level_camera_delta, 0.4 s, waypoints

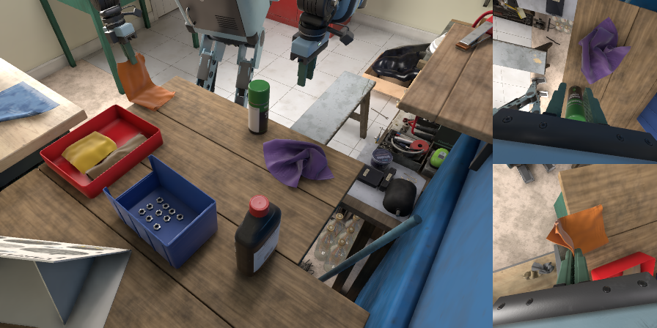R -403 622 1029, 21 96 -16, 77 -26 -58, 3. L 154 517 761, 0 100 0, -60 0 -80, 31. Base. Camera 750, -1 75 66, 100 1 0

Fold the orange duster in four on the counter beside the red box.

R521509485509500513498 L500500500500500500500 B500500500
